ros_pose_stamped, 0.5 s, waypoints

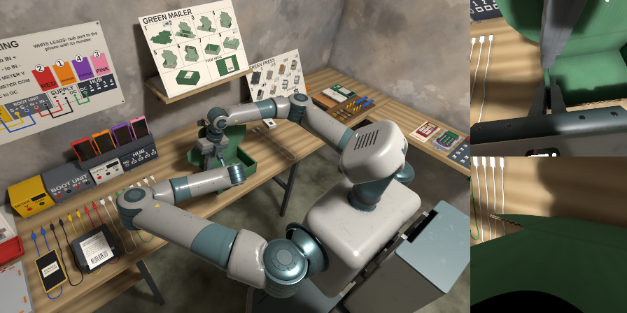R 618 111 83, -1 26 -96, 1 -96 -26, 0. L 580 115 39, 62 1 -78, 1 -100 0, 9. Base. Camera -53 494 951, 55 -44 -71, -61 -79 2
right_pose: {position: {x: 0.6181, y: 0.1106, z: 0.0827}, orientation: {x: -0.991, y: -0.006, z: 0.002, w: 0.133}}
right_gripper: {position: 0.0000}
left_pose: {position: {x: 0.5801, y: 0.1148, z: 0.0387}, orientation: {x: -0.945, y: -0.006, z: -0.328, w: 0.002}}
left_gripper: {position: 0.0088}
base: {forward: 0.0000, left: 0.0000, turn_left: 0.000}

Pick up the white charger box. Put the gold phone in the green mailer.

right_pose: {position: {x: 0.6053, y: 0.0209, z: 0.1100}, orientation: {x: -0.994, y: 0.007, z: -0.028, w: 0.105}}
right_gripper: {position: 0.0150}
left_pose: {position: {x: 0.5618, y: 0.1174, z: 0.0971}, orientation: {x: -0.945, y: -0.006, z: -0.327, w: 0.002}}
left_gripper: {position: 0.0265}
base: {forward: 0.0001, left: 0.0000, turn_left: 0.000}
